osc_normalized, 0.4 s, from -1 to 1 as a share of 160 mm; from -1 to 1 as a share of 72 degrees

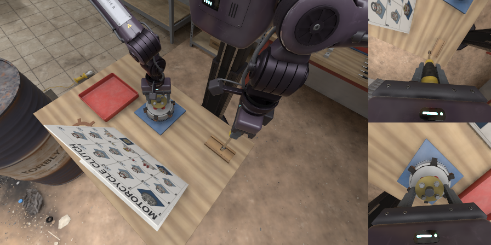R 339 -93 937, 0 0 -100, 71 -71 0, 72. L 359 247 1142, -1 1 -100, -94 -34 0, 29. Base. Camera 611 255 1539, -38 -28 -88, -65 76 4

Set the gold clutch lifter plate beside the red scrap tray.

[0.000, 0.004, 0.012, -0.001, 0.002, 0.000, -0.12, 0.000, 0.000, 0.000, 0.000, 0.000, 0.000, 1.00, 0.000, 0.000, 0.000]
